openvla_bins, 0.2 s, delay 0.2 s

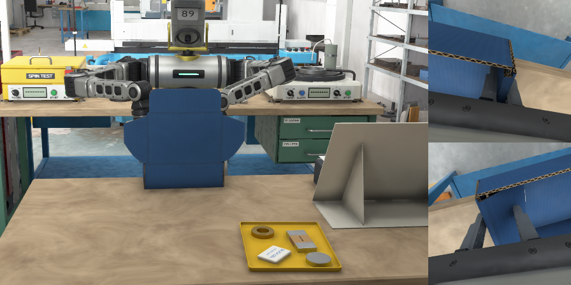R -202 47 1810, 12 98 15, 98 -14 11, 44. L 10 79 1848, 0 99 12, 99 -2 13, 9. Base. Camera 1433, 2 -97 -26

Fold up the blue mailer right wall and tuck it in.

125 131 128 126 126 142 99 128 128 128 128 128 128 0 128 128 128
